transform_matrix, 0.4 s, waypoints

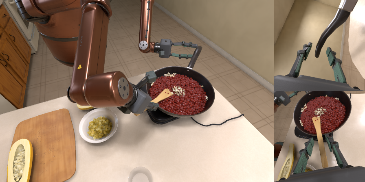R 663 -374 1100, 18 59 -79, 94 -34 -4, 46. L 756 80 1071, 98 20 1, 1 2 -100, 58. Camera 760 -699 1548, -27 60 -75, 92 40 -1
right matrix: 0.292 0.940 0.175 0.663 0.737 -0.339 0.585 -0.374 0.609 -0.042 -0.792 1.100; gripper: 0.046
left matrix: 0.201 0.006 0.980 0.756 -0.980 0.020 0.200 0.080 -0.018 -1.000 0.010 1.071; gripper: 0.058

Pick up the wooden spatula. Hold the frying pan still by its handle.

right matrix: 0.292 0.940 0.177 0.662 0.737 -0.339 0.584 -0.375 0.609 -0.040 -0.792 1.072
left matrix: 0.199 0.005 0.980 0.790 -0.980 0.020 0.198 0.086 -0.018 -1.000 0.009 1.070
